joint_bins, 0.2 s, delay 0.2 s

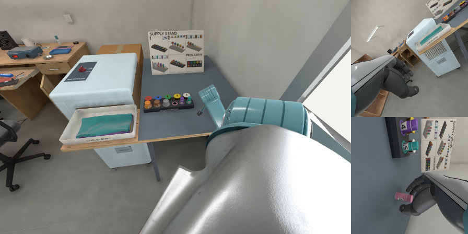R joints -7 20 49 115 -10 -78 -13, 222 -677 39, -43 -50 -76, 76 -65 0, 40, tips 15 19 124, 22 74 125, 4 74 125. L joints 83 82 -89 140 48 -38 40, 418 218 147, 20 -14 -97, -80 55 -25, 32, tips 15 -23 124, 21 -70 125, 4 -70 125. Torso joints 307. Base. Head -59 46. Camera 110 -69 524, 36 -60 -72, -86 -51 0

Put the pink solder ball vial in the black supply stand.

131 131 144 124 157 122 124 105 128 128 128 128 128 128 128 128 128 128 128 128 128 128 128 128 84 128 128 128 128 128 128 128 128 128 128 128 128 128 128 128
